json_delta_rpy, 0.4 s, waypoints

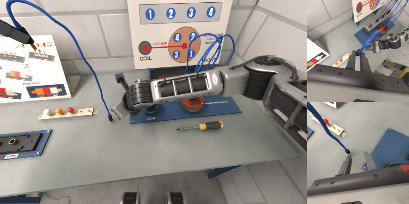R 417 131 892, 38 48 -79, 79 -62 0, 38. L 403 297 1181, 42 -45 -79, -71 -70 3, 14. Base. Head 0 50. Camera 117 0 1295, 64 0 -77, 0 -100 0

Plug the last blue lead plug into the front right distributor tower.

{"right": {"position": {"x": 0.0, "y": -0.1, "z": 0.0}}, "left": {"position": {"x": 0.0, "y": 0.1, "z": 0.0}, "rotation": {"roll": -0.1, "pitch": 0.0, "yaw": 0.0}, "grip": 0.00}, "base": {"forward": -0.1, "left": -0.1, "turn_left": 0.0}, "head": {"pan": 0.0, "tilt": -0.2}}
